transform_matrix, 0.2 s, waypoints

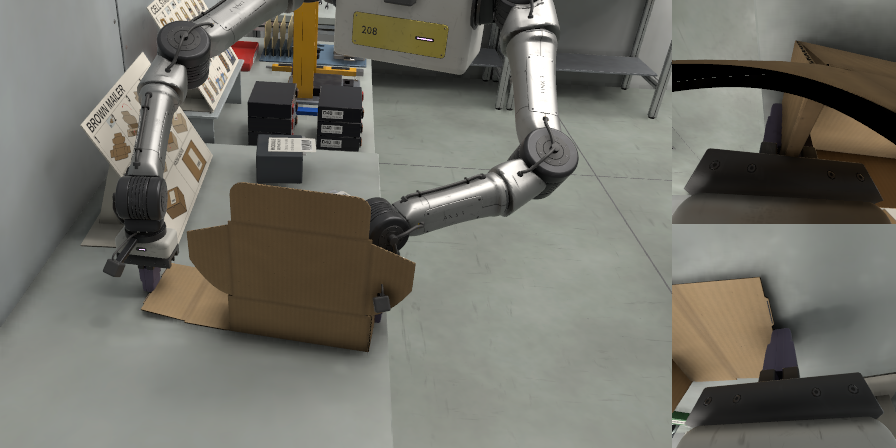R 662 -260 21, 1 0 -100, 26 -97 1, 0. L 579 139 30, 0 1 -100, 21 -98 -1, 9. Base. Camera 1438 373 762, -80 -29 -53, -37 93 5
right matrix: 0.966 0.258 0.012 0.662 0.258 -0.966 -0.005 -0.260 0.011 0.008 -1.000 0.021; gripper: 0.000
left matrix: 0.978 0.207 0.002 0.579 0.207 -0.978 0.008 0.139 0.004 -0.007 -1.000 0.030; gripper: 0.009
base: 0.000 0.000 0.000

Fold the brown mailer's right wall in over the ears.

right matrix: 0.959 0.260 0.115 0.660 0.253 -0.965 0.073 -0.258 0.130 -0.041 -0.991 0.033
left matrix: 0.978 0.207 0.003 0.579 0.207 -0.978 0.003 0.137 0.004 -0.003 -1.000 0.029
